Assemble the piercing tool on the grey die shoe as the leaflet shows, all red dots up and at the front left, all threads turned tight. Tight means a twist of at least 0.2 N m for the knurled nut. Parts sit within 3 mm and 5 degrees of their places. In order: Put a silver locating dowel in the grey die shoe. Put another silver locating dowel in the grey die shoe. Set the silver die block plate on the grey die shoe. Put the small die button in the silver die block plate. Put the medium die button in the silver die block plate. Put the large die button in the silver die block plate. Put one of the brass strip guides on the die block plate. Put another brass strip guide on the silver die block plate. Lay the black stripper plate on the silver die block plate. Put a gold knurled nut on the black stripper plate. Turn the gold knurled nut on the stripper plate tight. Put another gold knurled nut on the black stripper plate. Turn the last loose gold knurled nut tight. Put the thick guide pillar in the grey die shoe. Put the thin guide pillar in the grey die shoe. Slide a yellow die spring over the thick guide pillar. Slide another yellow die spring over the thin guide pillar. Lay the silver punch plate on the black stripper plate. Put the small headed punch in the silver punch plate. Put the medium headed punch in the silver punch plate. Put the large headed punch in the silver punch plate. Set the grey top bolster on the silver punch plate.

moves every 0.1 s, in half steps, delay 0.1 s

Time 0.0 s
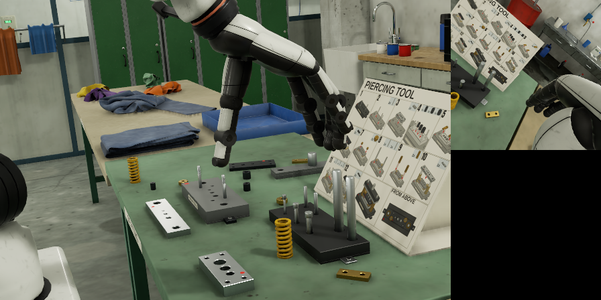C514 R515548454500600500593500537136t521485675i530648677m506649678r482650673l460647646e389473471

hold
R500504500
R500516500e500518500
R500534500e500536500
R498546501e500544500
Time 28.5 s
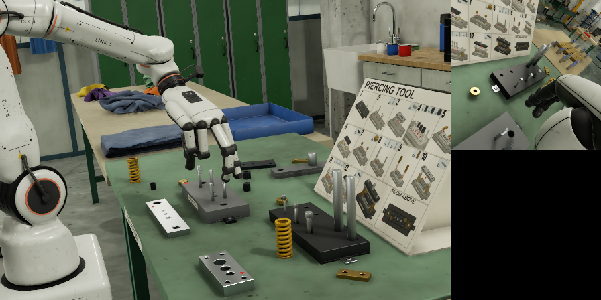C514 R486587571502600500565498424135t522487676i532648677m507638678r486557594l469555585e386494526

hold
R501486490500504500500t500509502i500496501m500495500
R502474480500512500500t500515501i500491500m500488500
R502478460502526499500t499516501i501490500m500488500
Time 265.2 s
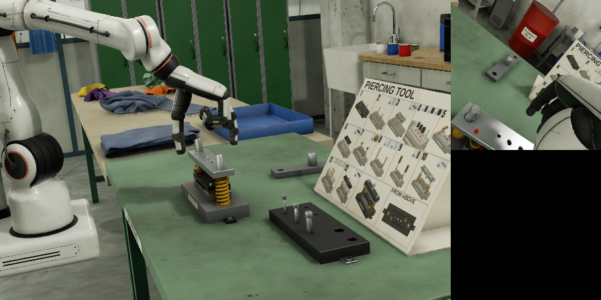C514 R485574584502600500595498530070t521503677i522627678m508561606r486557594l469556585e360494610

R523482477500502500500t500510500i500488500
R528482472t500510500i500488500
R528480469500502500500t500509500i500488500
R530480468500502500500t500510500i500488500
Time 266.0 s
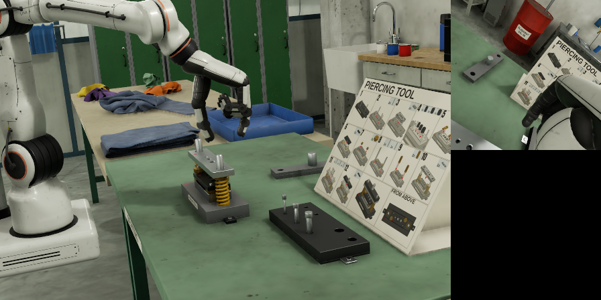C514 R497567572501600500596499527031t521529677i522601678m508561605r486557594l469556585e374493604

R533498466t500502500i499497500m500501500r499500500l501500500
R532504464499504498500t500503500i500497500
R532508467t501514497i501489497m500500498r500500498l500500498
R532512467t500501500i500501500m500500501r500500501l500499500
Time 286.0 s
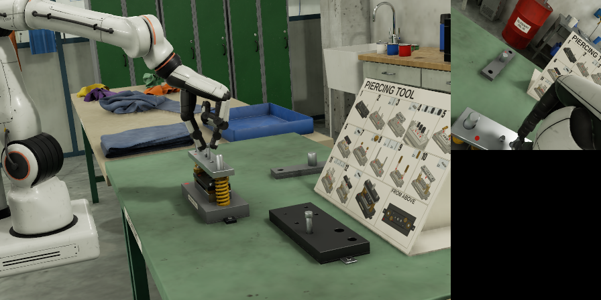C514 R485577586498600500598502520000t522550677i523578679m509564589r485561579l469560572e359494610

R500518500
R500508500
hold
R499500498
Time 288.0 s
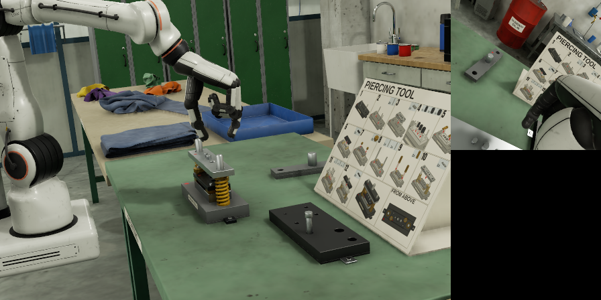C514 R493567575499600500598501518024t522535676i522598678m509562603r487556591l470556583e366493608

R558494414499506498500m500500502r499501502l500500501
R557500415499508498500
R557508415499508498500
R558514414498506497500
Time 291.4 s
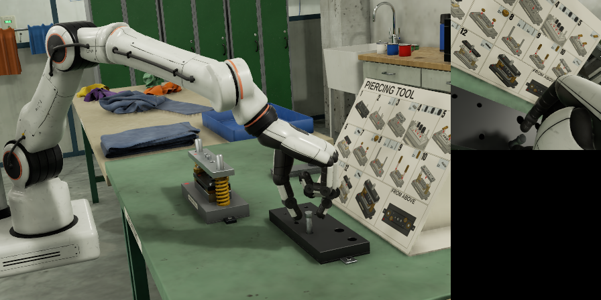C514 R533597515500600500600500503010t522544677i522590678m509562605r486557593l469556584e419513570

Rt499505500i500495500
Rt500505500i501494500
Rt500505500i500494500
Rt500505500i501494500
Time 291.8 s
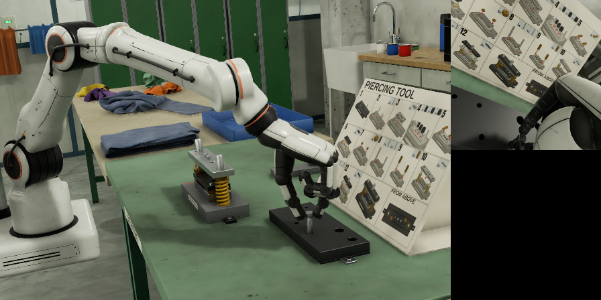C514 R533597515500600500600500503002t521549677i523583679m509562605r486557593l469556584e419513570

Rt500503499i500497499
Rt501507497i501493497m500500497r500501497l501500498
Rt501510496i501490496m500499495r500500496l501501496
Rm500500495r500500496
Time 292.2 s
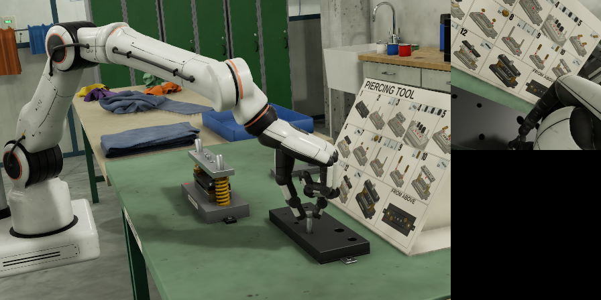C514 R533597515500600500600500503000t521550677i522582678m509562604r486557592l470556583e419513570

Rt501511497m500500495r500500496l501501496
Rm500500495r500501496l501501497
R497492502i502490497m500500496r500501496l500501497
R497482502m500500496r500501496l500501497
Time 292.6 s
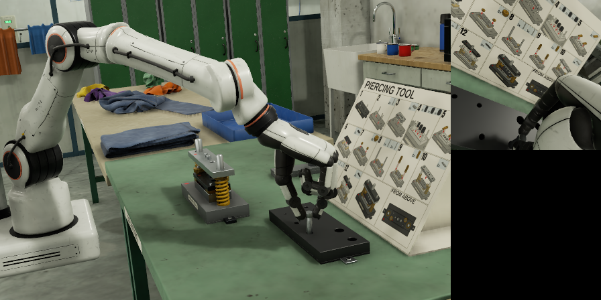C514 R533597515500600500600500503000t521551676i523582678m509562597r486557586l470558578e419513570

R498470501m500500496r500501496l500501497
R498462501
R494452506m500500496r500501497l500501497
R485440518
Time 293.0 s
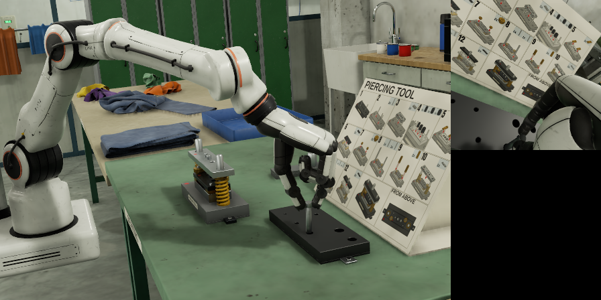C514 R533591515500600500600500503000t521551676i523582678m509562593r486558582l469559575e418512571

R474432534500498500500m500501497r499502498l500500498
R460432554500496500500
R453438565500494500500
R448440568501494502500m500501499r500502499
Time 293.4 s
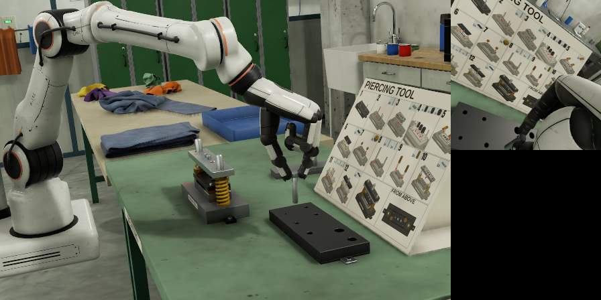C514 R527577524501600500600499505000t521551676i523582678m509563590r486560580l469559573e411506577

R448442568501494502500
R447444571501494502500
R446450574502494503500
R443456576502494503500
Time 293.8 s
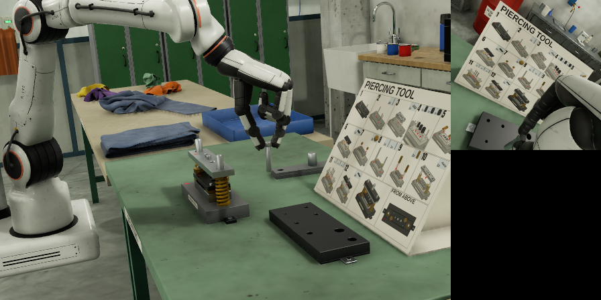C514 R516565539502600499600498509001t521551676i523582678m509564589r486561579l469559572e397498588

R440464580502494503500
R440472582502494503500
R441482581502492503500
R440490582501492502500
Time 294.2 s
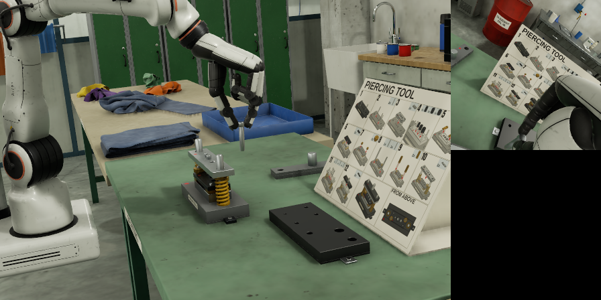C514 R503557557501600500599499513001t521551676i523582678m509564589r486561579l469559572e383494599

R440498582501492502500
R441506581504494502500
R450522569504494502500
R465542547
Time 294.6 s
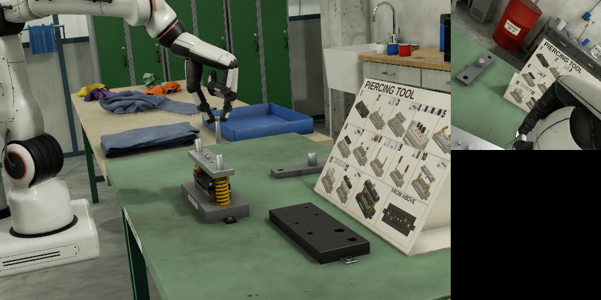C514 R490558575502600500598499518001t521551676i523582678m509564589r486561579l469559572e366493608

R480548526502498503500
R493540511
R498524504
hold
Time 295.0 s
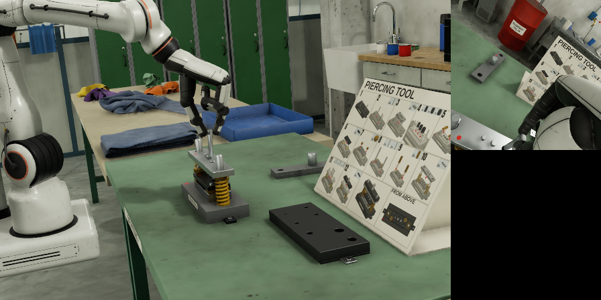C514 R487567580500600500598500519001t521551676i523582678m509564589r486561579l469559572e361494610

hold
hold
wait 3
R501500497
R501502497
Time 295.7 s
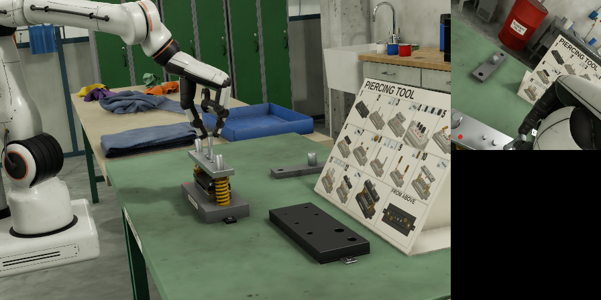C514 R487567580500600501598500520001t521551676i523582678m509564589r486561579l469559572e361494610

hold
hold
R500498500
Rt502510498
R497502499500500496500
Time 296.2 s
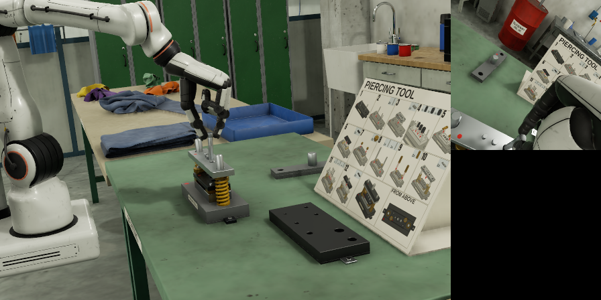C514 R487568579500600501598500520001t521551676i523582678m509564589r486561579l469559572e361494610

R495504499499500491500
R496504500499500491500
R498504501
R500508500
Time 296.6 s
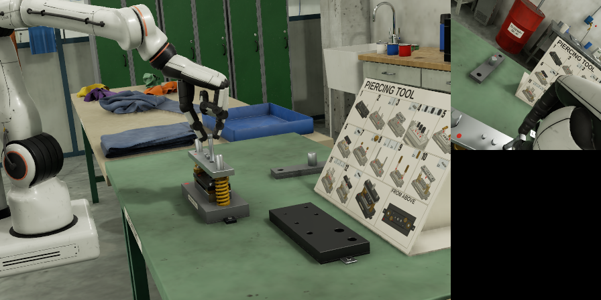C514 R486568580505600500598495520001t522551677i523582678m509564589r486561579l469559572e359494611

R500510500
R500510500
R500500500
hold
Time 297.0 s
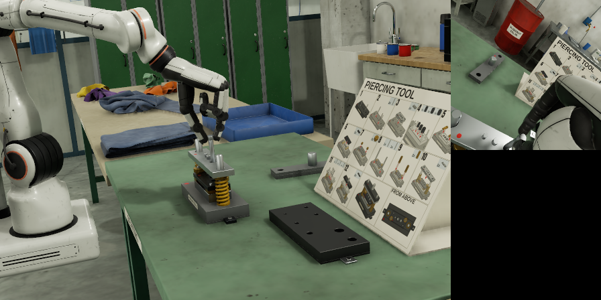C514 R487570579505600500598495520001t522551677i523582678m509564589r486561579l469559572e359494611

R500498500
hold
hold
hold
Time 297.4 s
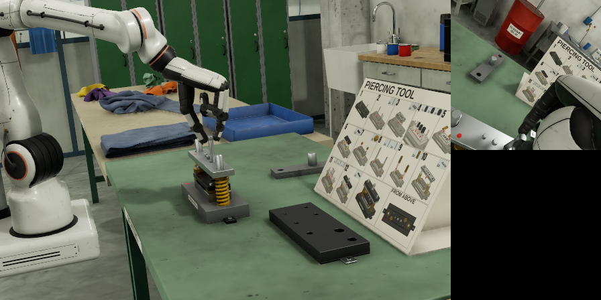C514 R487569579505600500598495520001t522551677i523582678m509564589r486561579l469559572e359494611

R499498498
R499494498499498503500
R499494498500498504500
R500498500499500503500
R500504500
